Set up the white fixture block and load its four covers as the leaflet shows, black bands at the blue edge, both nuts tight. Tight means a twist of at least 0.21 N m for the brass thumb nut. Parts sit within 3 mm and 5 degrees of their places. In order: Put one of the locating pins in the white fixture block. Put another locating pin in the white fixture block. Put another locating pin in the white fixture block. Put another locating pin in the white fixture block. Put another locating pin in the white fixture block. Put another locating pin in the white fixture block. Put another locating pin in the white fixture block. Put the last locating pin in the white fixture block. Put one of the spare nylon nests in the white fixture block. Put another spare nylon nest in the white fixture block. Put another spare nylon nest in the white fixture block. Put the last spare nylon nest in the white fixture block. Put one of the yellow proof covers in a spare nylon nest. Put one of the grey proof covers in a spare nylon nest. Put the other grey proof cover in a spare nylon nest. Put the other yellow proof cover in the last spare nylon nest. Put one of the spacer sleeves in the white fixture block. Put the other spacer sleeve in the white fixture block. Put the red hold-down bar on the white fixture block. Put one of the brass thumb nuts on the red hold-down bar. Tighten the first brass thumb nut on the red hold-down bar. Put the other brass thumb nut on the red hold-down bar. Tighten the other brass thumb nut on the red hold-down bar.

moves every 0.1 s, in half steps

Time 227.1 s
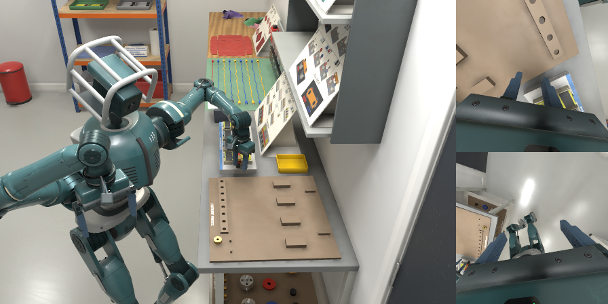C534 R430677430500600500419500441110e364656425 L516751591501600501426500568040e479695654

L496506427500460500500
L494504429498462498500
L492504429498462500500
L490506430500462500500
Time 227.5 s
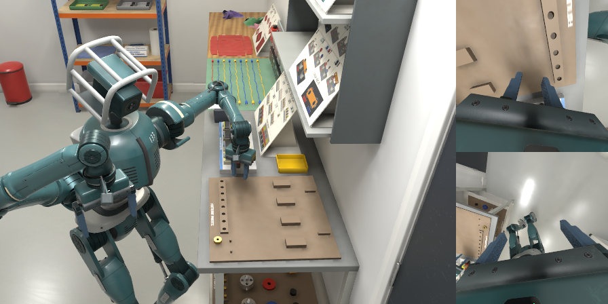C534 R430677430500600500419500441110e364656425 L516752576501600500411501545040e494695646

L488506430500462500500
L486506430500460500500
L486504430498460500500
L484506432498462500504
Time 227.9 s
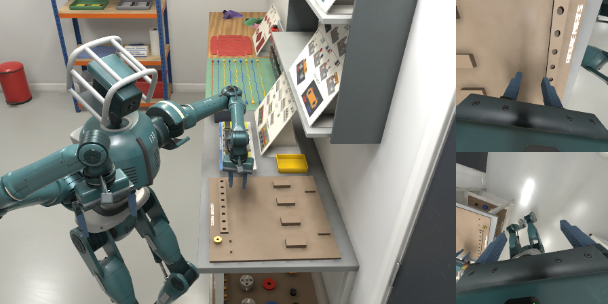C534 R430677430500600500419500441110e364656425 L513753561500600501402500518040e508695634

Re502500500 L482506431500462500500e552496432
L480506431500462500497
L478504431500460500500
L476506433500462500500
